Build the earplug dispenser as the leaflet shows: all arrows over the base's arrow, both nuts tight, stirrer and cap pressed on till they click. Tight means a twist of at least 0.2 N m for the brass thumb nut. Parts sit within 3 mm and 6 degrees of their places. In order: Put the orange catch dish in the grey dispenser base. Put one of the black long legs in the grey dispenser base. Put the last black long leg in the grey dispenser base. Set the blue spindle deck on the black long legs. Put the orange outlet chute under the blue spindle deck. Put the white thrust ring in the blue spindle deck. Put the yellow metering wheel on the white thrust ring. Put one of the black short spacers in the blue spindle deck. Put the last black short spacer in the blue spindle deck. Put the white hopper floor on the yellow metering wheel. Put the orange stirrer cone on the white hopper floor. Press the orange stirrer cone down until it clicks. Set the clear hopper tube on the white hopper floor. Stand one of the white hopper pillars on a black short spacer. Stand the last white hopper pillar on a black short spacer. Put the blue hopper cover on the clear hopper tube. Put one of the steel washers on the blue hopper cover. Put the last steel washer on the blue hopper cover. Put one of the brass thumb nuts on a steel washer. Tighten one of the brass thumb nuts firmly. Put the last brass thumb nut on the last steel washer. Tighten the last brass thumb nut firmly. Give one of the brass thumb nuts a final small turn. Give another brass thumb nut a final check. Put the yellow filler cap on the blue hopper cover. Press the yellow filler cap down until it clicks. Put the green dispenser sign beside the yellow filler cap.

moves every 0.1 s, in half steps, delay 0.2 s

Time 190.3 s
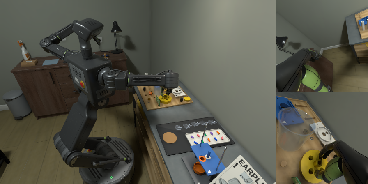C534 R553696523499600499579501561040t515520625i524574626m506574625r490540566l479539560e542614440 L393613617500600500427500432096t515512623i521394624m504394625r487393622l472396602e321594560

hold
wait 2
Rt500506500i500494500m500495500
hold
Rt500506500i500494500m500495500
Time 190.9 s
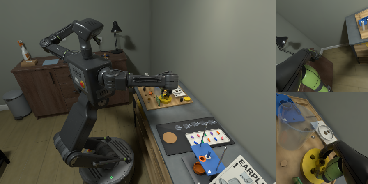C534 R553698523499600499579501561039t515520625i524574626m506574625r490540566l479539560e542614440 L393613617500600500427500432096t515512623i521394624m504394625r487393622l472396602e321594560

Rt500505500i500493500m500495500
Rt500505500i500494500m500495500
Rt500505500i500493500m500495500
Rt500505500i500498500m500495500
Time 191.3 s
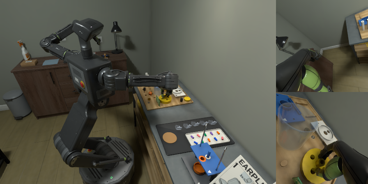C534 R553698523499600499579501561025t515527625i524566626m506568625r490540566l479539560e542614440 L393613617500600500427500432096t515512623i521394624m504394625r487393622l472396602e321594560

Rm500495500
Rt500500499i500500499m500495500
Rt501508498i499493498m500498499
Rt502519494i498488497m500493497r500500498l500500498
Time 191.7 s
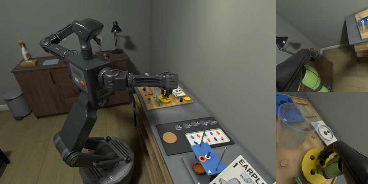C534 R553698523499600499579501561018t515529625i524563626m506562626r490540566l479539560e542614440 L393613617500600500427500432096t515512623i521394624m504394625r487393622l472396602e321594560

Rt502523492i498488496m500492495r500500497l501500497
hold
Ri498488496m499491496r500500497l501501497
Rt502520493r500500497
Rl500500498
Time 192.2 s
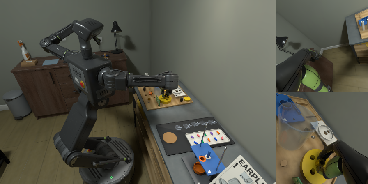C534 R553698523499600499579501561015t515532624i524561625m506562625r490540562l479539557e542614440 L393613617500600500427500432096t515512623i521394624m504394625r487393622l472396602e321594560

Rr500500497l500500498
R500492498
R500482498r500501497l500501498
R502466500
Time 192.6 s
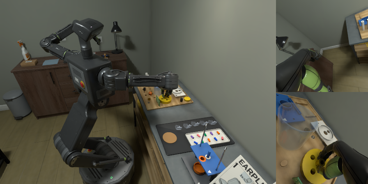C534 R553697523499600499579501561014t515532624i524561626m506562625r490540559l479540554e542614440 L394613617500600500427500432096t515512623i521394624m504394625r487393622l472396602e321594560

R502450500e499470494
R500434498r499501499l500501498
R500420498t503523492i498487496m500489496r499501499
R501408494t503525490i497486495m500488495
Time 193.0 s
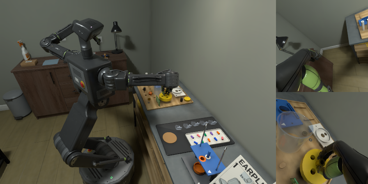C534 R553686524500600499579501561014t515532624i524561626m505562625r490542557l478541552e542609438 L394613617500600500427500432096t515512623i521394624m504394625r487393622l472396602e321594560

R503398483t504528489i497485494m500487494r500501499e492454467
R506400464e487456454
R510410443r500501499e483468432
R514426424500502500500
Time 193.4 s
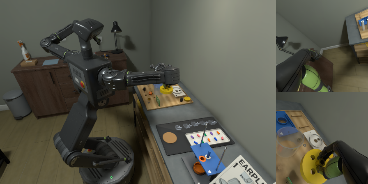C534 R554665519500600499580501561014t515533624i524560626m506562625r490542556l478541551e540600430 L393613618500600500427500432096t515512623i521394624m504394625r487393622l472396602e321595560

R518444409
R520460399500502500500
R519466397498504500500
R519470397
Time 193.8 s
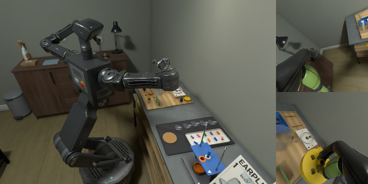C534 R557655502500600500580500559014t515533624i524560626m506562625r490543556l478541551e534600410 L394613617500600500427500432096t515512623i521394624m504394625r487393622l472396602e321594560

R519472397500502500500
R519472397500504500500
R521470396
R522470398498502502500
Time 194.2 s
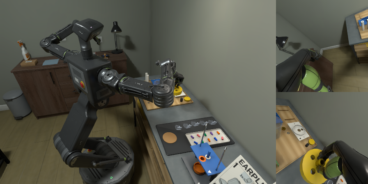C534 R561649479500600500582500557014t515533624i524560626m506562625r490543556l478541551e523609391 L393612617500600500427500432096t515512623i521394624m504394625r487393622l472396602e321594560

R519472397498504502500
R519472397e450550460
R520470399500502500500e456550472
R522470398500504500500
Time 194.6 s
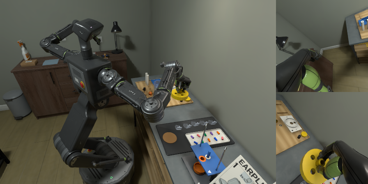C534 R565643457499600499583501556013t515533624i524560626m506562625r490543556l478541551e511619380 L393612617500600500427500432096t515512623i521394624m504394625r487393622l472396602e321594560

R522472398
R520472399498502500500
R520470399498502500500
R520470401498504500500e487514494
